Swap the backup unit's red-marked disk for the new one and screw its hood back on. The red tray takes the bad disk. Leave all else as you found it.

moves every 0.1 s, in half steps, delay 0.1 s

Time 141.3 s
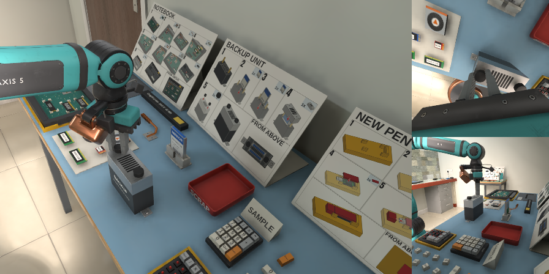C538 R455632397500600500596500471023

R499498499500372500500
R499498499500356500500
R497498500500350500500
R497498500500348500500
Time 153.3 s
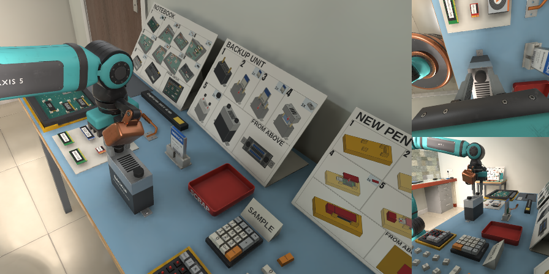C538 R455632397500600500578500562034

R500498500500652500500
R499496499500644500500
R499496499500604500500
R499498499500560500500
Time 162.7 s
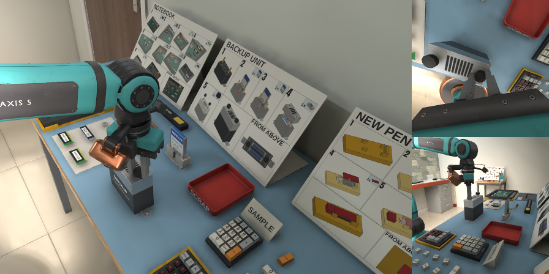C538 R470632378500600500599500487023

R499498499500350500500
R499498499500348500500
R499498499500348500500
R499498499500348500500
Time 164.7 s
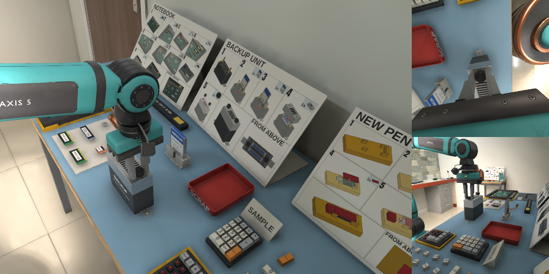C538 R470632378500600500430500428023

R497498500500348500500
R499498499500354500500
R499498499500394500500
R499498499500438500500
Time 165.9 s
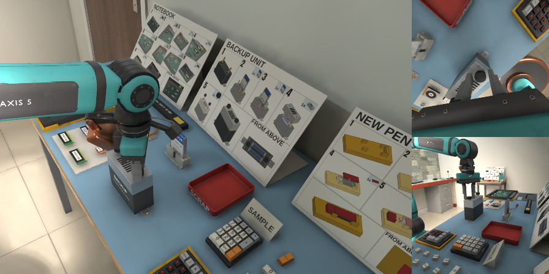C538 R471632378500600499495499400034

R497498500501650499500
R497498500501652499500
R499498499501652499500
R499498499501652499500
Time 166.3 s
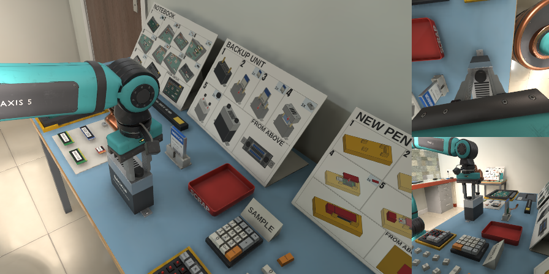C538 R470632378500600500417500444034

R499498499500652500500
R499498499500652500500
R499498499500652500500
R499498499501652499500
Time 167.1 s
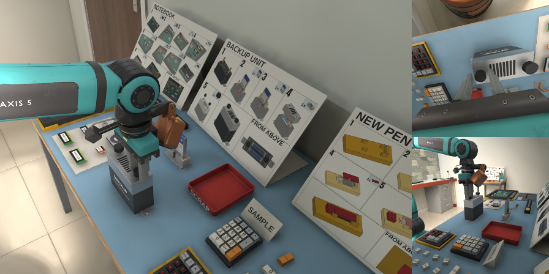C538 R470632378500600500444500583034

R499498499500652500500
R499498499499652499500
R499498499500652500500
R497498500500652500500
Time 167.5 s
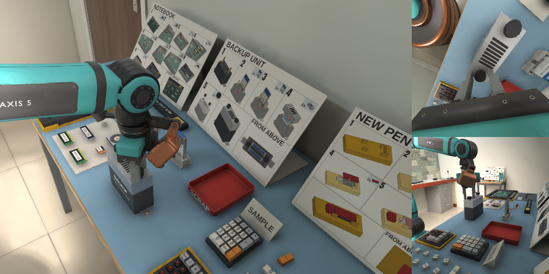C538 R471632378500600500525500597034

R497498500500652500500
R497496500500652500500
R499498499499652501500
R499498499500652500500
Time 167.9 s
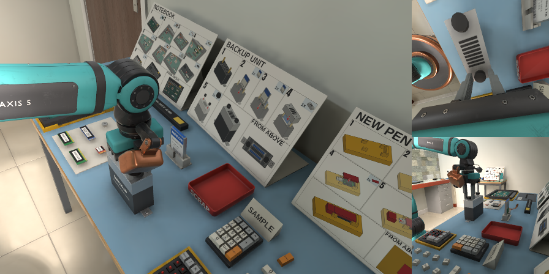C538 R470632378500600500593500537034

R499498499500652500500
R499498499500644500500
R499496499500604500500
R499498499500560500500
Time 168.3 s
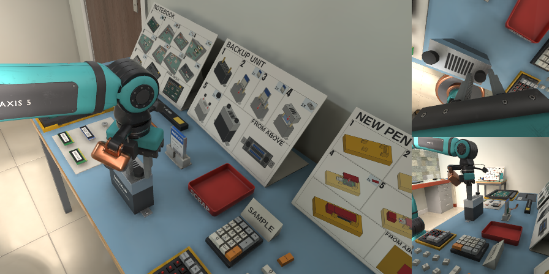C538 R470632378500600500594500467034

hold
R497498500500508500466
hold
R499498499
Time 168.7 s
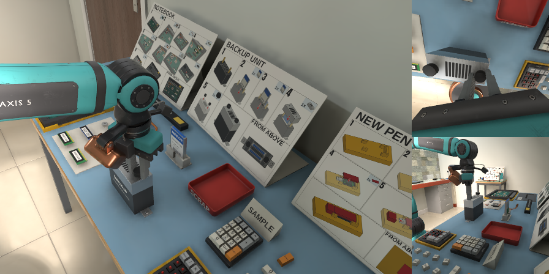C538 R470632378500600500587500451023

hold
R499498499500492500500
R499498499500452500500
R499498499500408500500
R499498499500372500500
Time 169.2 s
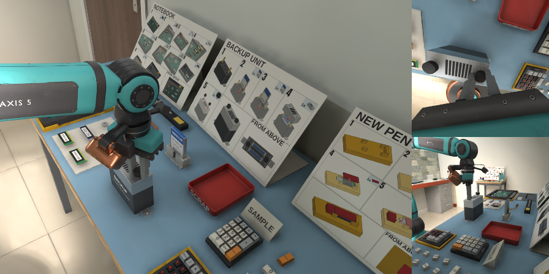C538 R470632378500600500595500469023

R499498499500356500500
R499498499500350500500
R499498499500348500500
R499498499500348500500
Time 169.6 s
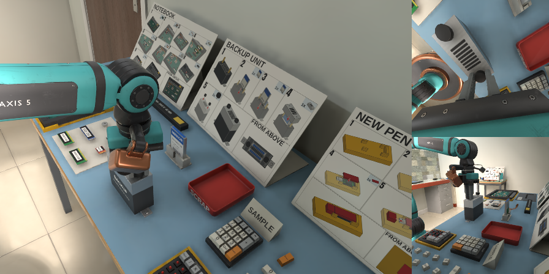C538 R470632378500600500588500547023

R499498499500348500500
R499498499500348500500
R499498499500348500500
R499498499500348500500
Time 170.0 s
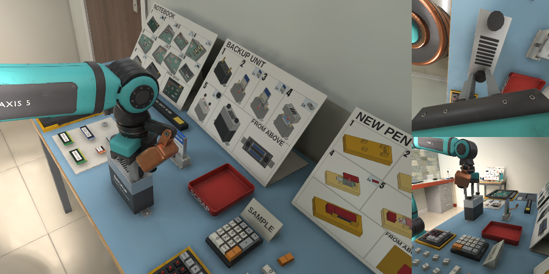C538 R470632378500600500524500597023

R500498500499348499500
R500498500499348499500
R500498500499348499500
R500498500500348500500
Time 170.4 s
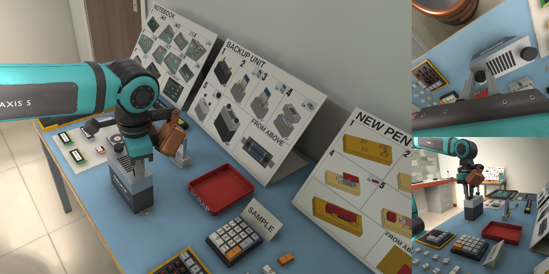C538 R470632378500600500444500583023

R500498500500348500500
R500498500500348500500
R500498500501348499500
R500498500501348499500
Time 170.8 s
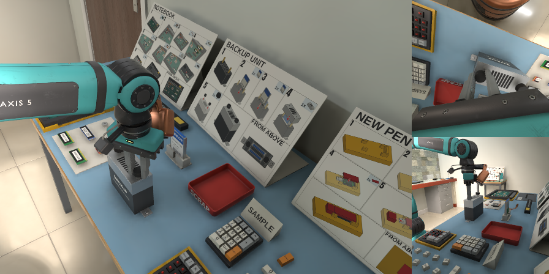C538 R470632378500600500403500524023

R500498500500348500500
R499498501500348500500
R499498501500348500500
R497498500500348500500
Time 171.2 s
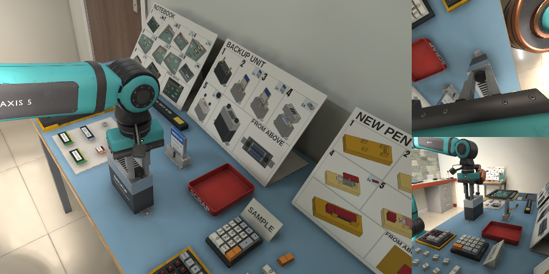C538 R470632378500600499423500436023

R497498500501348501500
R497498500501348501500
R497498500501354501500
R499498499500394500500
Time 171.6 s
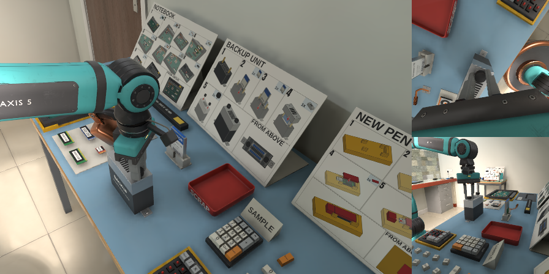C538 R470632378500600500496500400023

R499498499500440500500
R499498499500476500500
hold
hold
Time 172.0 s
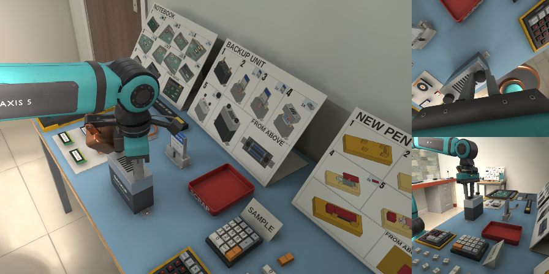C538 R470632378500600500522500402023

hold
hold
R497498500500546500511
R499498499500594500500
R499498499500632500500
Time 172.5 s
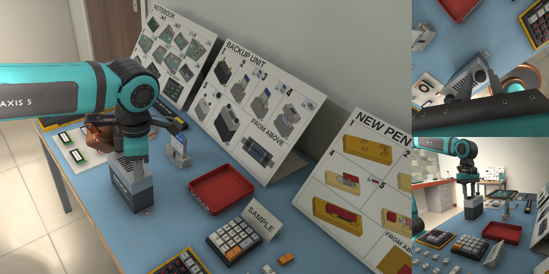C538 R470632378500600500512500401034

R499498499500646500500
R499498499501650499500
R497498500501652499500
R497498500501652499500
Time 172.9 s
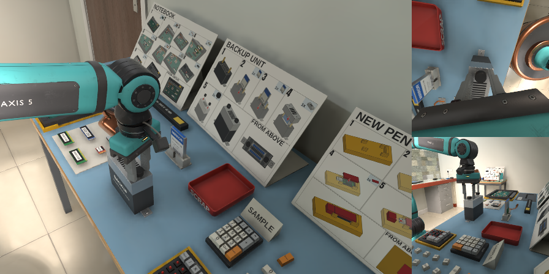C538 R471632378500600500430500428034

R497498500500652500500
R499498499500652500500
R499498499500652500500
R499496499501652499500
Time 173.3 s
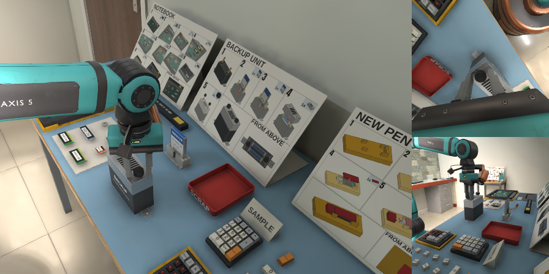C538 R471633378500600500400500493034

R499496499501652499500
R497498497500652500500
R497498497500652500500
R497498500500652500500
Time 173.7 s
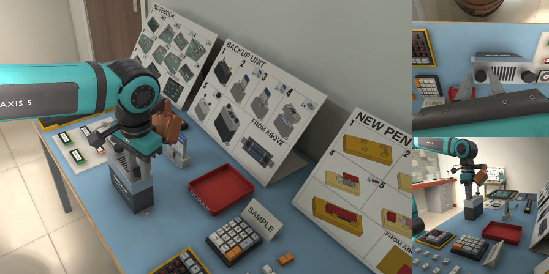C538 R470632378500600500436500577034

R497498500499652499500
R497498500499652499500
R499498499500652500500
R499498499500652500500
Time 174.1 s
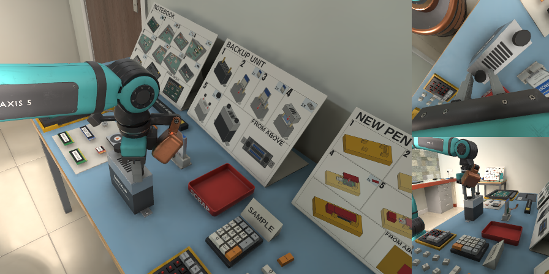C538 R470632378500600500514500599034

R499496499500652500500
R499498499500652500500
R497498500500652500500
R497498500500652500500
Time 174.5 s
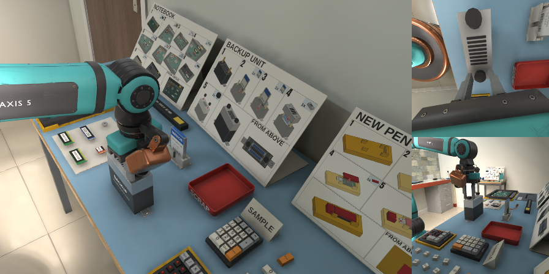C538 R470632378500600500583500555034

R497498500500652500500
R499498499500652500500
R499498499500644500500
R499496499500604500500
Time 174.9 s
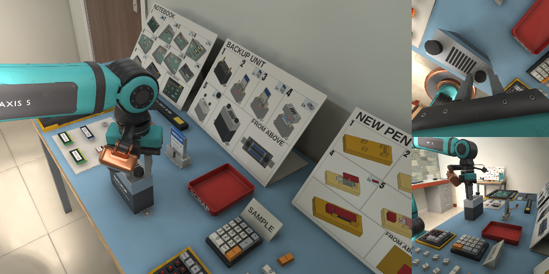C538 R470633378500600500599500485034

R499496499500560500500
hold
R499498499500508500466
hold
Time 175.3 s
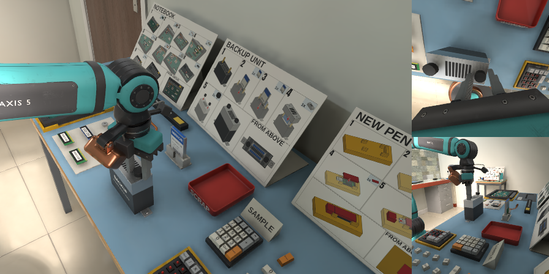C538 R470632378500600500587500452034

hold
hold
R499498499500492500500
R499498499500452500500
R499498499500408500500
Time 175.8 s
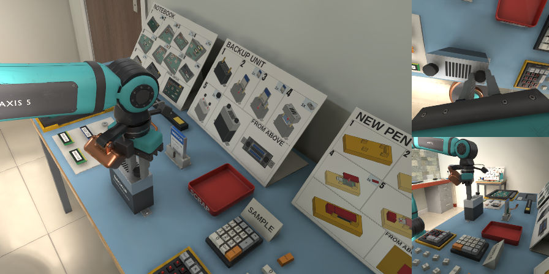C538 R470632378500600500588500453023

R499498499500372500500
R499498499500356500500
R499498499500350500500
R499498499500348500500
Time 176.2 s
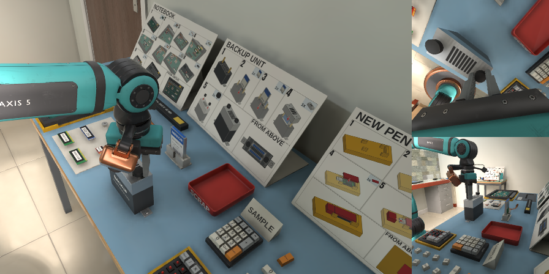C538 R470632378500600500598500518023

R499498499499348501500
R499498499499348501500
R499498499500348500500
R499498499500348500500
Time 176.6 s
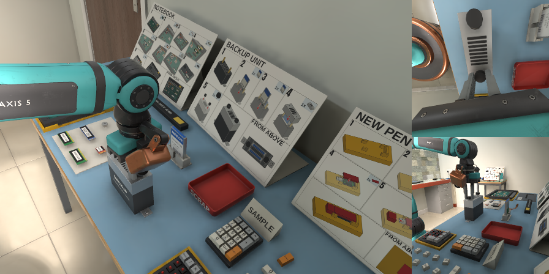C538 R470632378500600500553500585023

R499498499500348500500
R499498499500348500500
R499498499500348500500
R499498499500348500500
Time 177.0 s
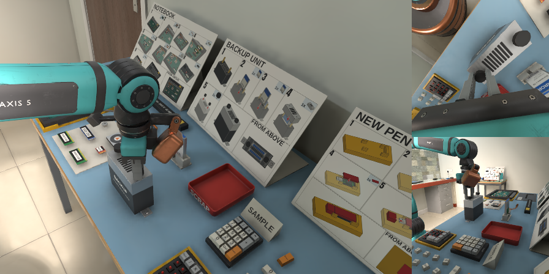C538 R470632378500600500472500596023

R499498499500348500500
R499498499500348500500
R499498499500348500500
R499500499501348499500
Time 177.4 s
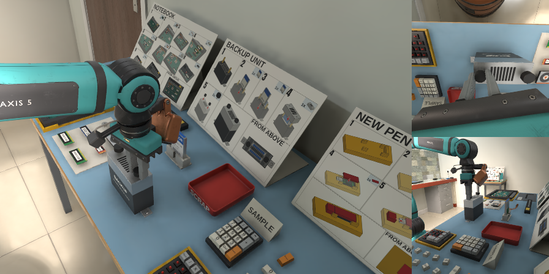C538 R470632378500600500415500553023

R499500499501348499500
R499500499500348500500
R499500499500348500500
R499500499500348500500
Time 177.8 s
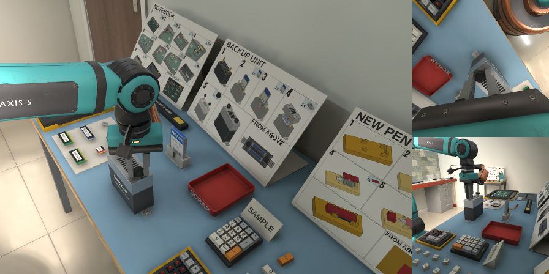C538 R470632378500600500404500472023

R499500499500348500500
R499500499500348500500
R499500499500348500500
R499500499500356500500
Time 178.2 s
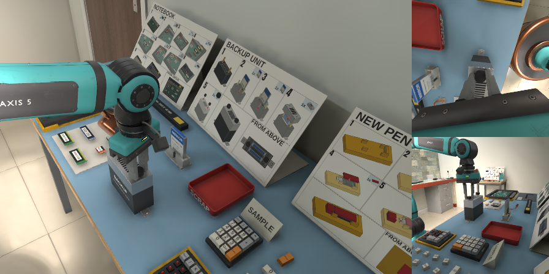C538 R470632378500600500466500406023

R499500499500394500500
R499500499500438500500
hold
hold
